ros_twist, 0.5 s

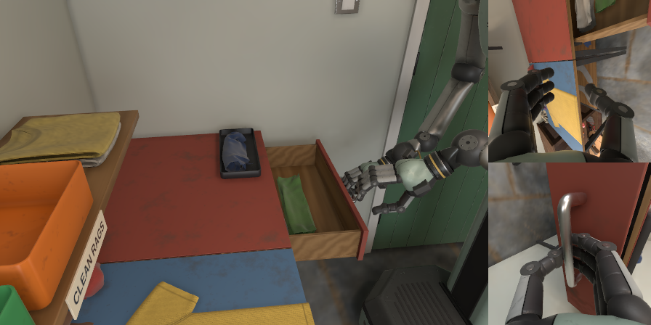R 372 -215 711, 79 -1 -62, 62 0 79, 0, tips 0 -9 143, 23 2 143, 0 5 144, -23 3 143. L 472 156 972, 72 -21 -67, -64 21 -74, 49, tips 0 34 145, 23 -33 147, 0 -33 147, -23 -33 147. Base. Camera 814 790 1511, -6 -84 -54, -100 9 -3

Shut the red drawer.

right_twist: {linear: {x: 0.093, y: -0.002, z: 0.000}, angular: {x: 0.00, y: 0.00, z: 0.00}}
right_gripper: {position: 0.000}
right_thumb: {thumb_x: 0.000, thumb_y: 0.000, thumb_z: 0.000}
right_index: {index_x: 0.000, index_y: 0.000, index_z: 0.000}
right_middle: {middle_x: 0.000, middle_y: 0.000, middle_z: 0.000}
right_ring: {ring_x: 0.000, ring_y: 0.000, ring_z: 0.000}
left_twist: {linear: {x: 0.000, y: 0.000, z: 0.000}, angular: {x: 0.00, y: 0.00, z: 0.00}}
left_gripper: {position: 0.050}
left_thumb: {thumb_x: 0.000, thumb_y: 0.000, thumb_z: 0.000}
left_index: {index_x: 0.000, index_y: 0.000, index_z: 0.000}
left_middle: {middle_x: 0.000, middle_y: 0.000, middle_z: 0.000}
left_ring: {ring_x: 0.000, ring_y: 0.000, ring_z: 0.000}
cmd_vel: {linear: {x: 0.000, y: 0.000}, angular: {z: 0.000}}
